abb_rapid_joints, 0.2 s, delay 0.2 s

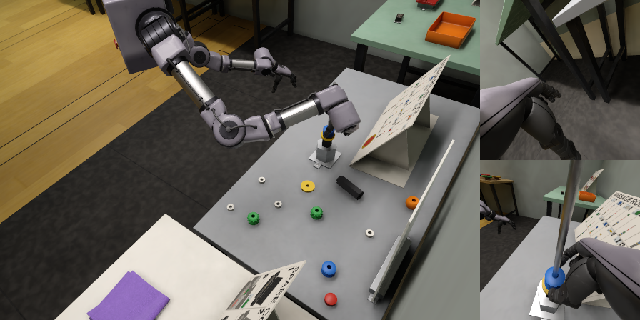R joints 19 54 82 87 -82 -18, 489 -488 856, -20 38 -90, 93 36 -5, 22, tips 15 20 124, 23 71 126, 5 45 63, -12 43 55, -28 40 50. L joints 26 -16 47 -26 -38 18, 612 112 610, 0 0 -100, -100 0 0, 96, tips 15 12 123, 26 -105 124, 5 -106 125, -16 -106 122, -40 -102 103. Torso joints 371. Base. Camera -69 -1239 1705, 19 66 -73, 93 -37 -8
T_ROB_R: MoveAbsJ [18.8,53.8,81.5,87.0,-81.6,-17.5], vmax, fine, tool0;
T_ROB_R: g_MoveTo 22.5;
T_ROB_R: Set_thumb [15.0,20.5,124.3];
T_ROB_R: Set_index [22.6,71.2,125.5];
T_ROB_R: Set_middle [5.0,44.7,62.7];
T_ROB_R: Set_ring [-11.8,43.2,55.3];
T_ROB_R: Set_little [-27.7,40.0,50.5];
T_ROB_L: MoveAbsJ [25.8,-15.7,46.5,-25.7,-37.8,17.7], vmax, fine, tool0;
T_ROB_L: g_MoveTo 96.0;
T_ROB_L: Set_thumb [15.0,12.0,123.1];
T_ROB_L: Set_index [25.9,-105.4,124.4];
T_ROB_L: Set_middle [5.0,-106.2,125.3];
T_ROB_L: Set_ring [-16.1,-106.3,121.7];
T_ROB_L: Set_little [-39.7,-102.0,103.2];
Set_torso [371.1];
Set_base [0.0,0.0,0.0];

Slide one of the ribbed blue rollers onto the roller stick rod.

T_ROB_R: MoveAbsJ [22.4,55.8,70.5,89.7,-86.2,-28.5], vmax, fine, tool0;
T_ROB_R: g_MoveTo 30.9;
T_ROB_R: Set_thumb [15.0,14.2,124.2];
T_ROB_R: Set_index [23.7,78.5,125.5];
T_ROB_R: Set_middle [5.0,43.2,68.2];
T_ROB_R: Set_ring [-11.8,40.7,60.3];
T_ROB_R: Set_little [-27.7,39.0,54.0];
T_ROB_L: MoveAbsJ [25.6,-15.7,46.9,-25.6,-37.9,17.6], vmax, fine, tool0;
